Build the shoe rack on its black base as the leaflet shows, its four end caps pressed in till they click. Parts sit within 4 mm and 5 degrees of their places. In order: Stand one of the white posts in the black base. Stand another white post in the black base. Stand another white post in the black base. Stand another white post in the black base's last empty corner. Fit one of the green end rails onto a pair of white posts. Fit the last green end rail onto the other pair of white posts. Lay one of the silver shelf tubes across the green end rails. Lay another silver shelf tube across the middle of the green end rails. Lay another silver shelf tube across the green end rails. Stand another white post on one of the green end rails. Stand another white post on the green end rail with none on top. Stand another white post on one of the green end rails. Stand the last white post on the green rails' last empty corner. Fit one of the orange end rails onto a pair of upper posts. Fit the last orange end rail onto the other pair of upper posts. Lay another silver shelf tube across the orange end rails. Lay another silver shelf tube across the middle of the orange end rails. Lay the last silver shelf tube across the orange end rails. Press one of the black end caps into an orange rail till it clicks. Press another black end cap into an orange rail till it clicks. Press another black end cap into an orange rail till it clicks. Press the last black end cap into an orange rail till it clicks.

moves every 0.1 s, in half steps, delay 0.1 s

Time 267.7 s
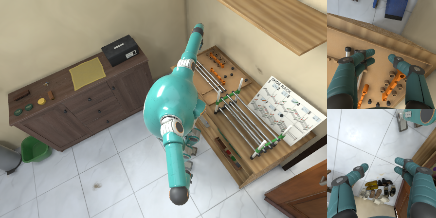C557 R490868321499600500554501584059t500461645i512537646m488537646e483746284 L536826623494600495571508570030t500524645i512477646m488477646e530733558

hold
hold
hold
hold
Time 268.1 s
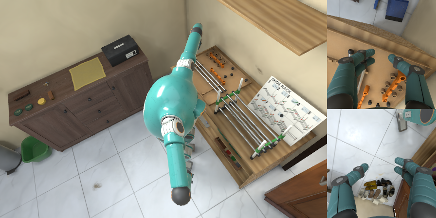C557 R490869320499600500554501584059t500461645i512537646m488537646e485746285 L535826622494600495571508570030t500524645i512477646m488477646e528733560

hold
hold
hold
hold
L516500490
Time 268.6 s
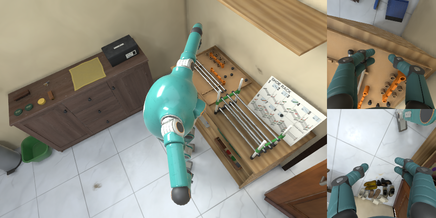C557 R490869321499600500554501584059t500461645i512537646m488537646e485746285 L535826622494600495571508570030t500524645i512477646m488477646e528733560

L535498477
L556498464499504502500
L570498454496510505500
L580500447495514506500
